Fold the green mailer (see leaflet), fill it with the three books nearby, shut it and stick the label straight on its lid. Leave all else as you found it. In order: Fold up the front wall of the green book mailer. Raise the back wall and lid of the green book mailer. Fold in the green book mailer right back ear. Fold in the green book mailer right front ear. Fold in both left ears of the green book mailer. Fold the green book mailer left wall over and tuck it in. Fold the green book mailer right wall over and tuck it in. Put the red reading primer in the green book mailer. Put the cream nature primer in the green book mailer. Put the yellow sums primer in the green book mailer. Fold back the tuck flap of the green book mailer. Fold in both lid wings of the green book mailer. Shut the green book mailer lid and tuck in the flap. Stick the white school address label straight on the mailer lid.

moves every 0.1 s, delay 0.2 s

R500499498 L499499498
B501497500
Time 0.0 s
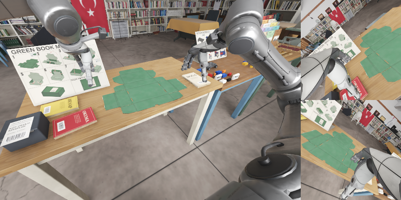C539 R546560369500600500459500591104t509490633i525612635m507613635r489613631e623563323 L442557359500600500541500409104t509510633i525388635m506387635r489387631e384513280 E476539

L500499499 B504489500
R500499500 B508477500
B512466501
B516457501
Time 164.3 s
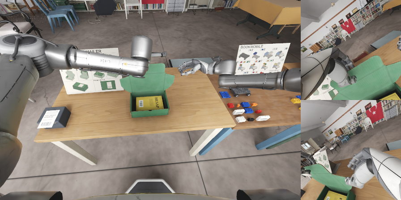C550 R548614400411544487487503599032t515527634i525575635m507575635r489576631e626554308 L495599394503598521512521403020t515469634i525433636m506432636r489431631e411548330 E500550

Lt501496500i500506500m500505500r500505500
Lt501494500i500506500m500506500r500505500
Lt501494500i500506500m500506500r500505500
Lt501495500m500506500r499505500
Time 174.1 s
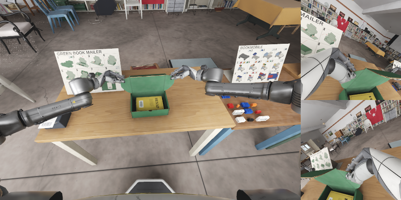C550 R534621398411544490489500599000t517539634i525555636m507556634r489554632e625568308 L458622389589544512513500401000t517459634i524445635m506443634r489445632e367588286 E500550

Rt501512496r500496498 Lt500488496
Rt501512496 Lt500488496m500502499
Rt501512496 Lt500488496
Rt501512496 Lt500488496
Rt501512496 L499498498t500488496
Rt501512496 Lt500489496
Rt501512496 Lt500489496
Rt501512496 Lt500489496i499506498
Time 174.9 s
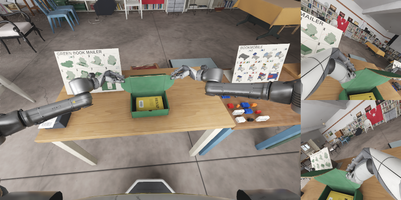C550 R534621398411544490489500599000t517540634i524554636m507555634r488553632e625568308 L458621389589544512513500401000t517459634i524444635m506444634r489445632e367588286 E500550

Rt501512496 Lt500488496
Rt501512496 L500499499t500488496
R500502499t500512496 L500501499t500488496
R500503497500503500500t500512496 L501502497500497500500t500488496
R499503493500509500500t500512496 L502503494500491500500t500488496e505523489
R499503491500513500500t500512496 L502502491500487500500t500489496e509533483
R499503490500515500500t500511496 L503502491500486500500t500489496e513537482
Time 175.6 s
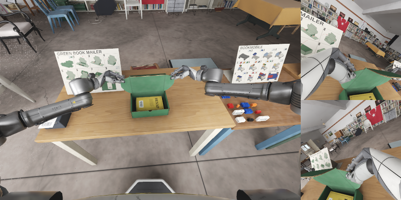C550 R534622398410544493492499600000t517540634i524554636m507555634r488553632e627573304 L459622389589544515516501401000t517459634i525445635m506444634r489445632e368593284 E500550

R499503491500514500500t500512496 L503503492499487500500t499489496e515535484
R498503492499513500500t500512497i499494498r500495498 L503503493499488499500t499489496i499505498e515531487
R497504493499512500500t500512496 L503503494500489499500t499489496e516527489
R497504492500512501500t500512496i499495498 L504503493500489500500t499489496
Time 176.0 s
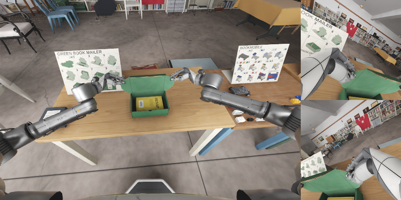C550 R534622395411544511512499599000t517539634i524554635m507555634r488554633e627595292 L459622387584544532535500406000t517460634i524445635m506444634r489444632e372606277 E500550

R495504491500514501500t500512496r501494497 L506503492499488500500t499489496
R493504489500517501500t500512496 L508503490500484499500t499489496
R491504487500519501500t500512496 L511504490500481499500t499489496r500506497
R490504487500520500500t500511497e458547479 L512504490500481500500t499489497e539534495
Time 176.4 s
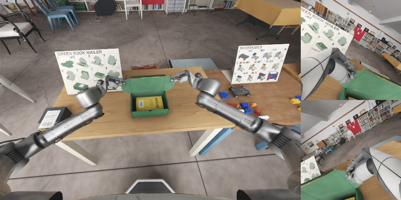C550 R534622393415544528531499595000t517539634i525554635m507555634r489554633e619614282 L460622385577544546551501414000t517459634i524445635m506444634r489444632e380617272 E500550

R488504489500519500500t500511497e457539484 L513504491499482500500t499489497r500505498e538528499
R487504491499517501500t500511497 L514504493499484499500t499489497r500503498e537524501
R487505492499514501500t500511496i499493497r500496498 L515504495500487499500t499490497
R486505493500511500500t500511496 L514504497500490500500t499490497
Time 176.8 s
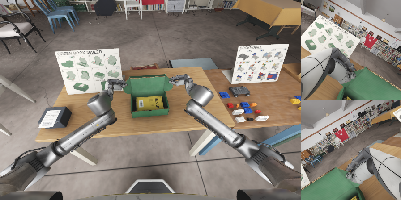C550 R531622389427544552558499582000t517540634i525555636m507555634r489553632e603629275 L463622381561544566574500432000t517459634i525444636m506444634r489446631e395629271 E500550

R488504496500507500500t500511496 L512504498499494500500t498490497r500501500
Rt500511497r500498499 L508503500499497500500t498490497r500499500
R494503500t500511497r500500499 Lt498490496
Rt500511496r500501500 Lt498490496
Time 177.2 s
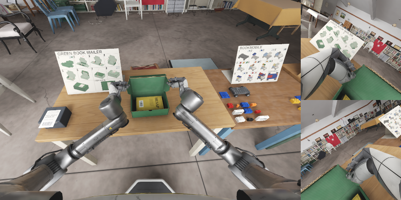C550 R529623387433543560567500574000t517540634i526557636m507555634r489551631e594635273 L466622380553543573581500441000t517459634i525442636m506444634r489447630e403633271 E500550

Rt500511496 L504503501t498490496
Rt500511496 Lt498490497
R494503500500500500500t500506499i499495499m500499500 L506503501500500500500t499495499i500504499m500501500
R490502498500503500500t500500501i500499500m500499500 L509502500500497500500t500499500i500501500m500500501
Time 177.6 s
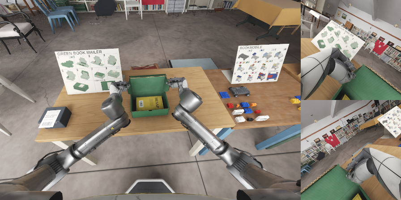C550 R528623387433543561567500574000t517540634i526557636m507556634r489552631e593635273 L466622380553544573581500441000t517459634i525442636m506444634r489446630e404634271 E500550

R487501498499505499500t500499500i500500499m500501500 L512501500499495500500t500500499i500499500m500499500
R486501498499505500500i499500499r500501500 L513501501499495500500t500500499r500499500
R486501498500505500500t500501499i500502500m500501499r500502500 L513502501500495500500t500500499i499501499m500499499r500498500
R486502498500505500500i500503500m500501500 L512502501500495500500i499501499r500497500
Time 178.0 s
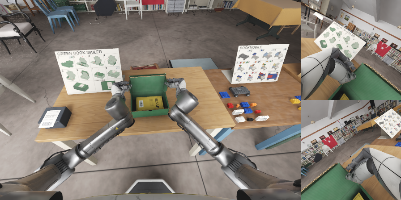C550 R526622386438544565572500569007t516535635i526560637m507557634r489552631e587637272 L469622380548544576585500447007t516463634i525438637m507441635r489446630e410636272 E500550

R488502499500503500500t500499499i500503498m500505500r500506500 L511502501499496500500t500502500i499499499m500496499r500494500e514501507
Ri499502495m500508500r500509500 Lt500502500i499498498m500495500r500491501
Rt500499499i499505495m499509500r500511501 Lt500503500i499500497m500495500r500492501
Rt500499499i498505496m499504501r500508501 Li499502497m500497501
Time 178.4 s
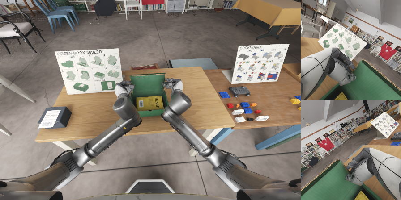C550 R523623386442543569576500564015t516533634i527568637m507562634r489558630e580639272 L472623380542544579588500453015t516465634i525432637m507437634r489439630e416637274 E500550

Rt500500499i498503499 Lt500501500i499503498r500498500
R498499498500500500500t500501501i498500500r500502500 Lt500498500i500505498r500499500
R499499499t500502501i500496501m500498500 Li500506499
Rt500502501i500494502 Li500507499
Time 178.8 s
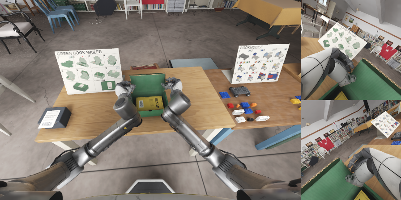C550 R522623385442544569576500565020t516533634i524572634m506567635r489566631e580639271 L472623380543544579588500453019t516467634i524430635m507434635r488434631e416637274 E500550

Rm501497500 Lt500499500i500507499
Ri500494501 Li499508499
Rm501500500
Ri500495499m500501500 Li499505499
